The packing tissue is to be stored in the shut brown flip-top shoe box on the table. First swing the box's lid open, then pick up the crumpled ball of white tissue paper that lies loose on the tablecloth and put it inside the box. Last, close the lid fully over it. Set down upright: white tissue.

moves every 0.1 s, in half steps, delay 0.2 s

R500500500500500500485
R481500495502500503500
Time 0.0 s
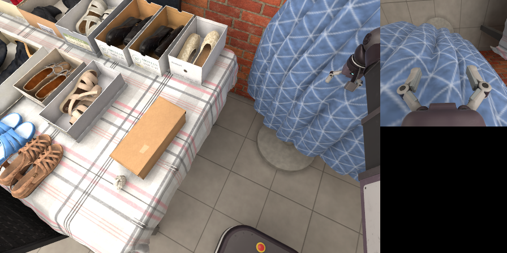C564 R625662363500600500412500547070e618613340

R453500489505500509500
R426498482508498514500
R408496479510498520500
R401496476511498522500
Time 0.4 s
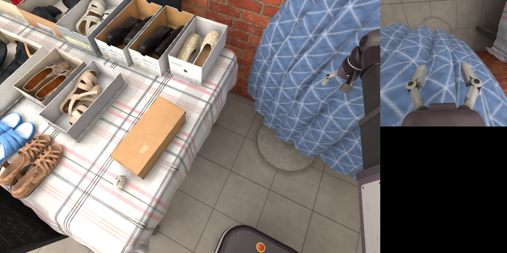C564 R616662361494600504412493546055e612613336

R398494475512498521500
R398492475511498519500
R399488477510498520500
R398488475511496522500
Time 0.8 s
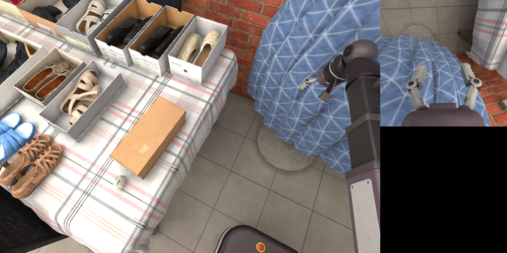C564 R594661356480597512413477544055e599614326

R398486475511496522500
R398486475511498522500
R399484477511498522500
R401482476511498522500
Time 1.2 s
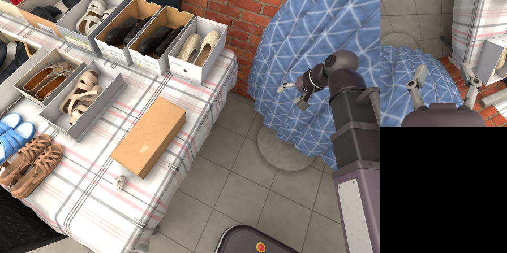C564 R572658350465592518417460539055e587613317

R401480476508498521500
R401478476508496521500
R401476476511496522500
R401476476511498522500
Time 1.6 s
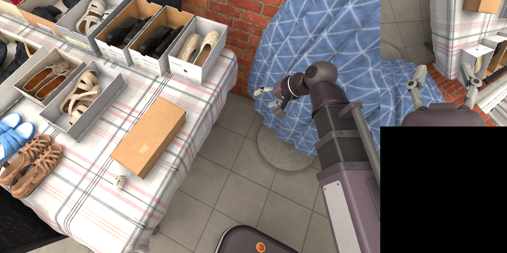C564 R550654345451584524424446535055e574613309

R401476476508498521500
R400476474508496521500
R402474473511496522500
R403472475511498522500
